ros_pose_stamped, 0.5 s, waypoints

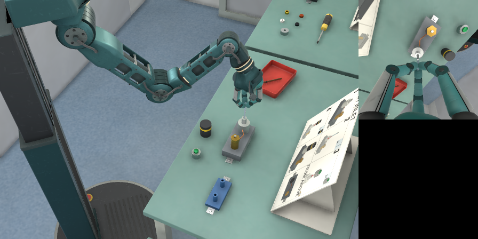R 559 -117 172, 0 0 -100, -73 69 0, 1, tips 0 -9 152, 7 4 152, -8 4 152. Base. Camera 85 -1066 1272, 16 65 -75, 95 -30 -5
pose: {position: {x: 0.5591, y: -0.1174, z: 0.1723}, orientation: {x: 0.395, y: -0.919, z: -0.002, w: 0.001}}
gripper: {position: 0.0011}
thumb: {thumb_x: 0.0000, thumb_y: -0.0093, thumb_z: 0.1517}
index: {index_x: 0.0072, index_y: 0.0042, index_z: 0.1521}
middle: {middle_x: -0.0077, middle_y: 0.0045, middle_z: 0.1518}
base: {forward: 0.0000, left: 0.0000, turn_left: 0.000}

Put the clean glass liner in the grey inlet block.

pose: {position: {x: 0.5590, y: -0.1173, z: 0.1688}, orientation: {x: 0.395, y: -0.919, z: -0.002, w: 0.000}}
gripper: {position: 0.0000}
thumb: {thumb_x: 0.0000, thumb_y: -0.0001, thumb_z: 0.1470}
index: {index_x: -0.0048, index_y: -0.0039, index_z: 0.1441}
middle: {middle_x: 0.0033, middle_y: -0.0036, middle_z: 0.1438}
base: {forward: -0.0001, left: 0.0000, turn_left: 0.000}
